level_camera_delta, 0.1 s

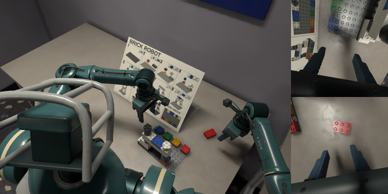R 310 770 484, -21 96 20, 68 0 73, 46. L -5 741 563, 2 100 0, -69 1 -73, 60. Base. Camera 856, -1 74 67, 100 2 0

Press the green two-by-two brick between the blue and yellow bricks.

R500500500 L455497499500500501500 B500500500
